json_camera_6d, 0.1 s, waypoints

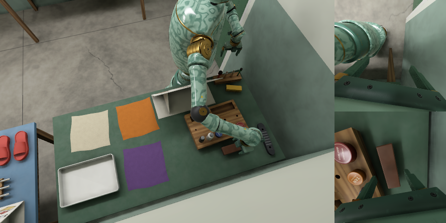R 421 205 1116, 0 38 92, 30 88 -37, 75. L 475 -438 1437, 0 39 92, 100 -5 2, 110. Base. Camera 2000, 0 -39 -92
{"right": {"position": [0.421, 0.205, 1.116], "rotation": [0.955, -0.274, 0.116, 0.298, 0.882, -0.366], "gripper": 0.075}, "left": {"position": [0.475, -0.438, 1.437], "rotation": [-0.051, -0.920, 0.389, 0.999, -0.047, 0.018], "gripper": 0.110}, "base": [0.000, 0.000, 0.000]}

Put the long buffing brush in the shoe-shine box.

{"right": {"position": [0.421, 0.206, 1.120], "rotation": [0.954, -0.275, 0.116, 0.298, 0.881, -0.367], "gripper": 0.075}, "left": {"position": [0.475, -0.438, 1.437], "rotation": [-0.054, -0.921, 0.386, 0.999, -0.051, 0.017], "gripper": 0.110}, "base": [0.000, 0.000, 0.000]}
